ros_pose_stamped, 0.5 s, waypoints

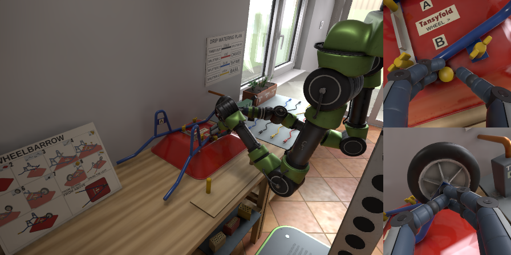R 576 -91 177, 98 -3 -21, -10 -94 -34, 0, tips 0 -5 142, 12 4 146, -12 7 147. L 537 109 119, 59 -7 -81, -42 -87 -24, 21, tips 0 21 145, 12 -11 146, -12 -22 147. Base. Camera -59 967 730, 58 -66 -48, -75 -66 1
right_pose: {position: {x: 0.5759, y: -0.0913, z: 0.1772}, orientation: {x: -0.762, y: 0.148, z: -0.622, w: 0.100}}
right_gripper: {position: 0.0000}
right_thumb: {thumb_x: 0.0000, thumb_y: -0.0052, thumb_z: 0.1423}
right_index: {index_x: 0.0115, index_y: 0.0037, index_z: 0.1457}
right_middle: {middle_x: -0.0115, middle_y: 0.0072, middle_z: 0.1466}
left_pose: {position: {x: 0.5369, y: 0.1092, z: 0.1187}, orientation: {x: -0.918, y: 0.247, z: -0.307, w: 0.047}}
left_gripper: {position: 0.0205}
left_thumb: {thumb_x: 0.0000, thumb_y: 0.0212, thumb_z: 0.1447}
left_index: {index_x: 0.0115, index_y: -0.0113, index_z: 0.1456}
left_middle: {middle_x: -0.0115, middle_y: -0.0216, middle_z: 0.1471}
base: {forward: 0.0000, left: 0.0000, turn_left: 0.000}

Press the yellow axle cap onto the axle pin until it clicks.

right_pose: {position: {x: 0.5769, y: -0.0919, z: 0.1766}, orientation: {x: -0.765, y: 0.145, z: -0.619, w: 0.102}}
right_thumb: {thumb_x: 0.0000, thumb_y: 0.0195, thumb_z: 0.1258}
right_index: {index_x: 0.0115, index_y: -0.0148, index_z: 0.1343}
right_middle: {middle_x: -0.0115, middle_y: -0.0157, middle_z: 0.1340}
left_pose: {position: {x: 0.5370, y: 0.1090, z: 0.1180}, orientation: {x: -0.912, y: 0.249, z: -0.321, w: 0.049}}
left_gripper: {position: 0.0378}
left_thumb: {thumb_x: 0.0000, thumb_y: 0.0318, thumb_z: 0.1456}
left_index: {index_x: 0.0115, index_y: -0.0222, index_z: 0.1461}
left_middle: {middle_x: -0.0115, middle_y: -0.0237, middle_z: 0.1465}
base: {forward: -0.0001, left: -0.0005, turn_left: 0.000}
